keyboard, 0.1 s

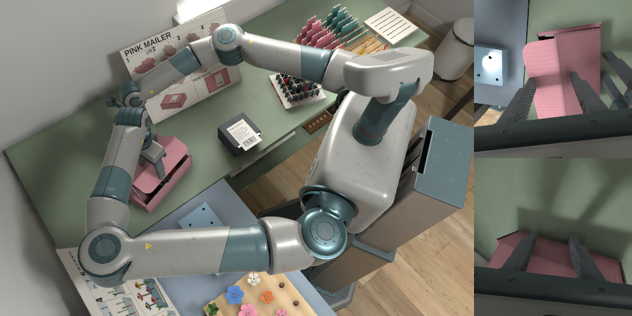R -347 1138 609, -19 91 -36, 54 40 74, 60. L -236 1010 504, 1 100 0, -82 0 57, 67. Base. Camera 1185, 3 88 47, 100 -3 0

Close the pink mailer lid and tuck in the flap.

R> d4 s3 L> x1
